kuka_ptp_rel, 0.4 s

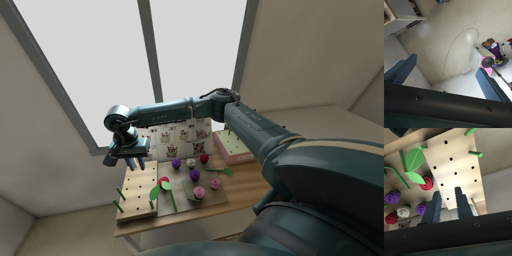R joints 85 25 -90 93 -94 88 -81, 468 -69 182, 0 0 -100, 51 86 0, 26. L joints 122 87 -89 133 115 -112 79, 268 337 359, 0 -1 -100, -48 88 0, 110. Torso joints 412. Base. Head -36 37. Camera 100 -50 594, 65 -46 -60, -58 -81 0

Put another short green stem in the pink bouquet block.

R: PTP_REL {A1 -1.10, A2 -12.55, A3 -0.71, A4 -9.22, A5 -0.92, A6 -0.68, A7 -1.54}
L: PTP_REL {A1 0.02, A2 -0.07, A3 0.01, A4 0.01, A5 0.04, A6 0.00, A7 0.09}
